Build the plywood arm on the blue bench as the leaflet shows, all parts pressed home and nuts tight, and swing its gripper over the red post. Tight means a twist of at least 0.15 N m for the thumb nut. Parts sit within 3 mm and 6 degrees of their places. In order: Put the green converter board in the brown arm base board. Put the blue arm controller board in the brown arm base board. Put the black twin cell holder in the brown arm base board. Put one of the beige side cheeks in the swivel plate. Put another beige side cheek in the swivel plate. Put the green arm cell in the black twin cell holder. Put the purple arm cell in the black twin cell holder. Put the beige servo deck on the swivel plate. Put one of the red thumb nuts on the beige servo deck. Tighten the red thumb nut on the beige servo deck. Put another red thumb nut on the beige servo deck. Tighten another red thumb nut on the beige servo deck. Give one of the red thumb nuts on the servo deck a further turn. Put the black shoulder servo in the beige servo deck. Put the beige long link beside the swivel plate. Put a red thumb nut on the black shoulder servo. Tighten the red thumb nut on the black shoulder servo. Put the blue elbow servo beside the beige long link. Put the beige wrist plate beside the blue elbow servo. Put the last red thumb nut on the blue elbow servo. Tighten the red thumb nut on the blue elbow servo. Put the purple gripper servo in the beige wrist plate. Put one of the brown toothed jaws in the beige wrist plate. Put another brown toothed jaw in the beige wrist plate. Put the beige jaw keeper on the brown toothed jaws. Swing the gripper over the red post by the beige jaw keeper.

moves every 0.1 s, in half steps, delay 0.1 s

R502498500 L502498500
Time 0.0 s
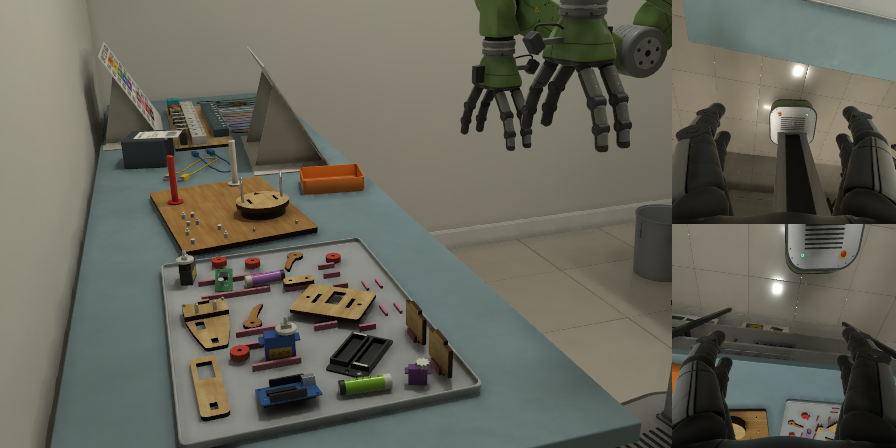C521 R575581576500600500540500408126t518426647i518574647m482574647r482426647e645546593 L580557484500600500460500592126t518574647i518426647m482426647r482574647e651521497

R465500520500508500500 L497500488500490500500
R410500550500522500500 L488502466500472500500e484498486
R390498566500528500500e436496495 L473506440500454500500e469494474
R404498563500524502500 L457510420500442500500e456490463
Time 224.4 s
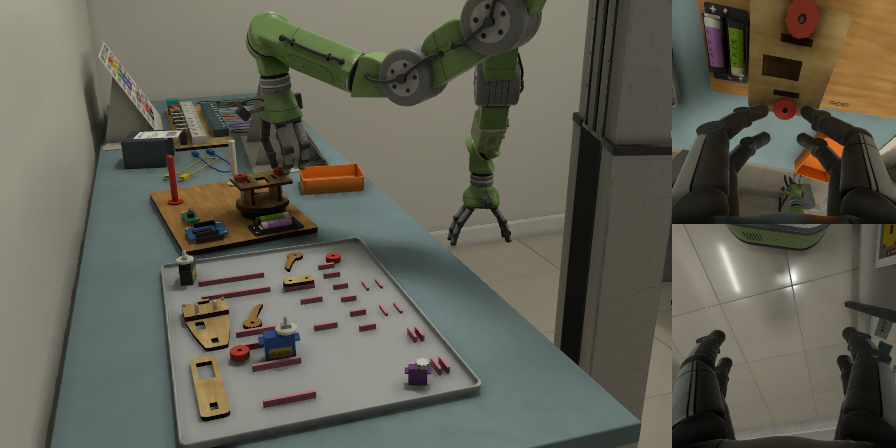C521 R593677680500600500400500495126t518426647i518574647m482574647r482426647e586564622 L473595588507600506440499580035t518526646i518475646m482476646r482524646e533546544

L489498506500386500500
L487498505500384500500
L487500501500384500500
L486498498499384502500
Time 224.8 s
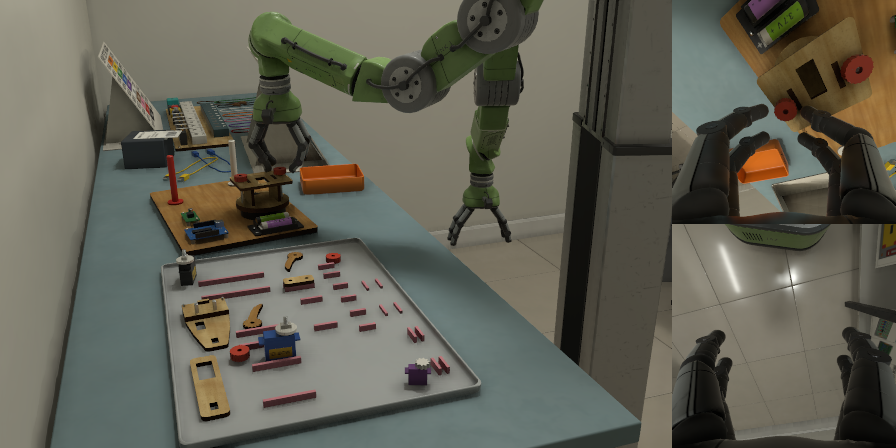C521 R593677680500600500400500495126t518426647i518574647m482574647r482426647e586564622 L470595590500600510400499509035t518526646i518475646m482475647r482525647e534549544

L487498494501384503500
L489498491502384501500
L490498487500384500500
L491498485500384500500
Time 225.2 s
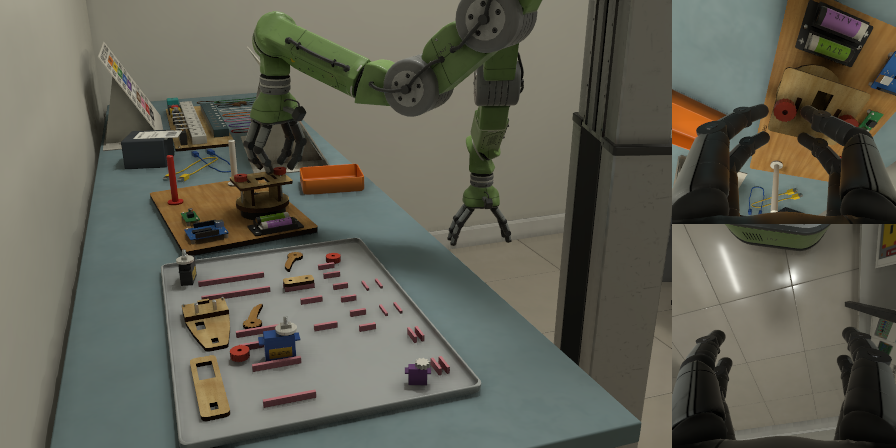C521 R593677680500600500400500495126t518426647i518574647m482574647r482426647e586564622 L467595589492599507428499431035t518526646i518475646m482475647r482525647e535550544

L494500484500384500500
L498500484500386500500
L501498483500386500500
L506498481500384500500
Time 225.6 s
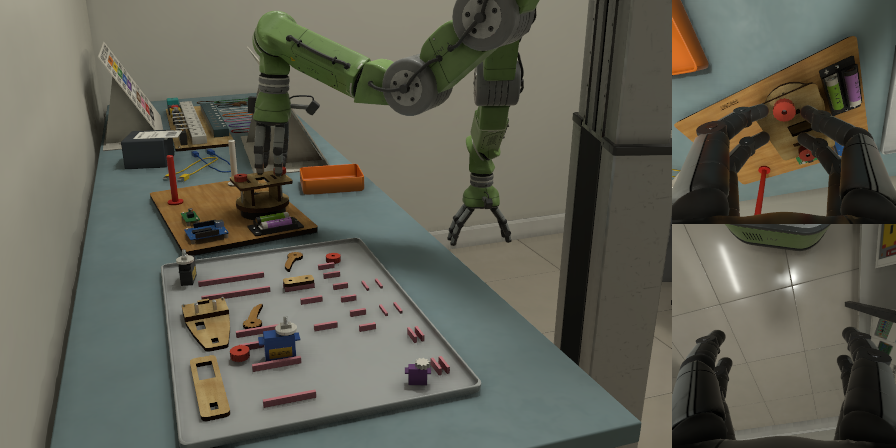C521 R593677680500600500400500495126t518426647i518574647m482574647r482426647e586564622 L465595585490599499504499400035t518526646i518475646m482475647r482525647e535550545

L508498482499384502500
L511498485499384502500
L512500488502386501500
L516504489502386501500
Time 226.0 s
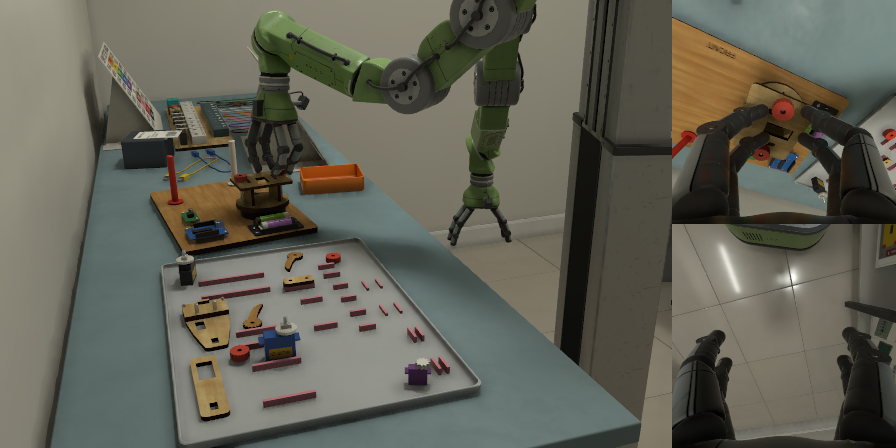C521 R593677680500600500400500495126t518426647i518574647m482574647r482426647e586564622 L467595582494599491578499437035t518526646i518475646m482475647r482525647e534549546

L517502492500384500500
L517502497500392500500
L510502498500432500500
hold
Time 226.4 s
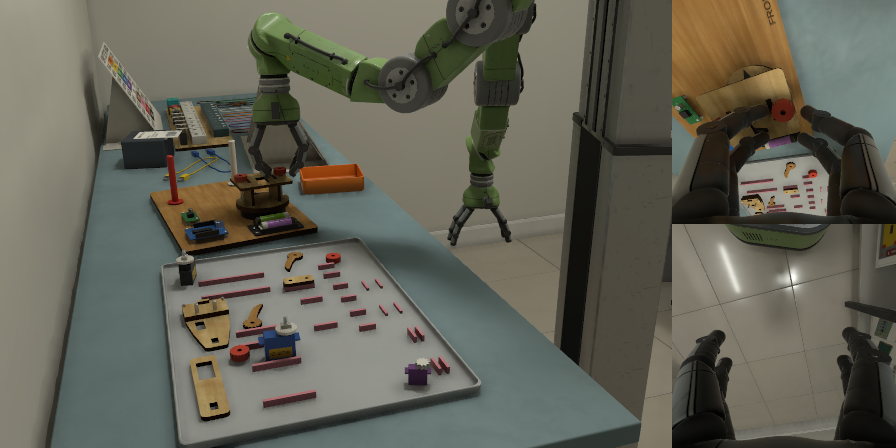C521 R593677680500600500400500495126t518426647i518574647m482574647r482426647e586564622 L470596581501599490599500511035t518526646i518475646m482475647r482525647e533549546

L503498497500496500500
L503498499
hold
hold
Lt500498500i500502500m500503500r500497500
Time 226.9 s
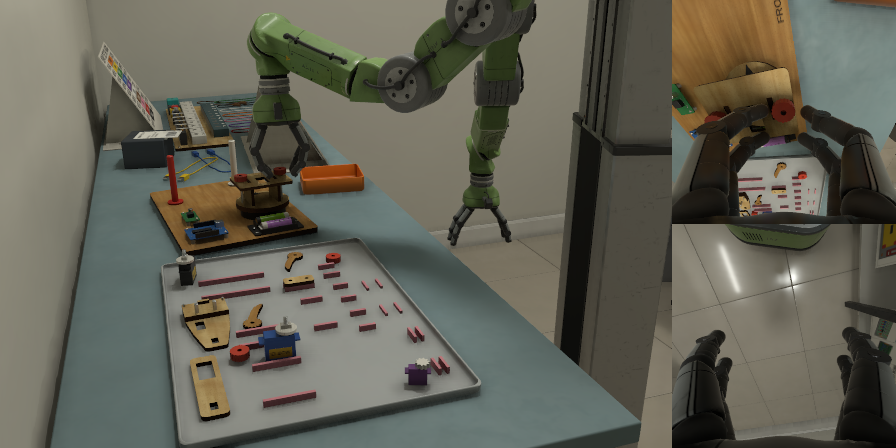C521 R593677680500600500400500495126t518426647i518574647m482574647r482426647e586564622 L470596581502599490599500516035t518526646i518475646m482475647r482525647e533549546

Lt500492500i500507500m500505500r500492500
Lt500490500i500510500m500505500r500495500
Lt500496500i500504500m500505500r500495500
Lt500496500i500499500m500505500r500495500
Lt500501500m500505500
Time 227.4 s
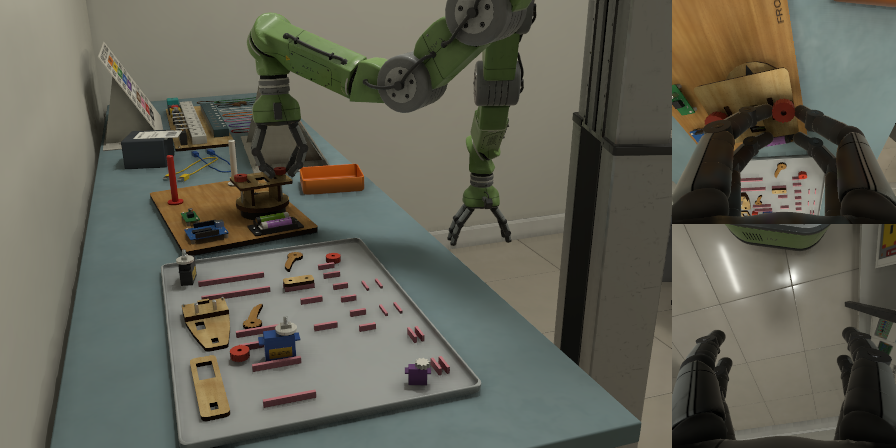C521 R593677680500600500400500495126t518426647i518574647m482574647r482426647e586564622 L470596581502599490599500516022t518518647i518480647m482480647r482519647e533549546

Lt500494499i500509498m500506498r500494498
Lt500490496i500517495m500512495r500488495
Lt500485494i500522492m500516492r500483492
Lm500513494r500487494
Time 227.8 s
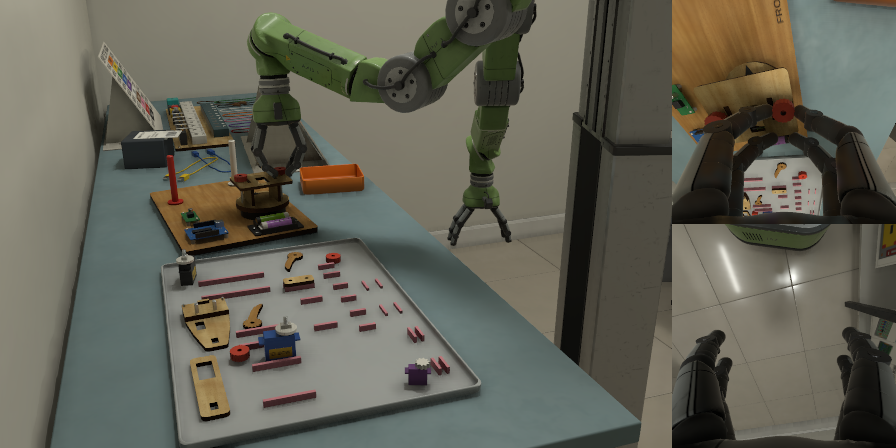C521 R593677680500600500400500495126t518426647i518574647m482574647r482426647e586564622 L470596581502599490599500516020t518517647i518481646m482487645r482512645e533549546

Lt500485494i500522491m500509496r500491496
Li500521492m500508497
L502498496500504500500
L499498497500524500500
